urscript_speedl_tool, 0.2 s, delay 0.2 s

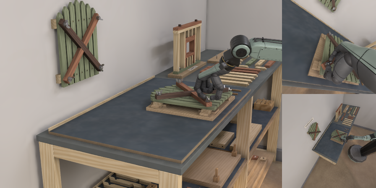R 266 500 1523, 1 100 0, -72 0 70, 8, tips 22 37 128, 24 76 130, 8 52 89, -13 48 79. Base. Camera 580, -1 29 96, 100 2 0

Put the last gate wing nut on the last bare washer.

speedl(in_tool([0.002, 0.000, -0.048, 0.00, -0.03, -0.26]), a=5)
rq_move(230)
set_thumb([0.000, 0.000, 0.000])
set_index([0.000, 0.000, 0.000])
set_middle([0.000, 0.000, 0.000])
set_ring([0.000, 0.000, 0.000])
set_base([0.000, 0.000, 0.00])
